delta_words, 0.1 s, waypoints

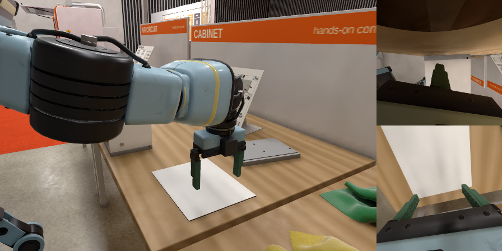R 72 309 507, 0 100 2, 89 -1 46, 106. L -357 343 1010, 52 34 -78, 86 -26 45, 0. Base. Camera 1139, 0 33 94, 100 -1 0

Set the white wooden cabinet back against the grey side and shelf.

R right 3 down 5 away 1 tipnear 1 ccw 1 L right 0 B500500500
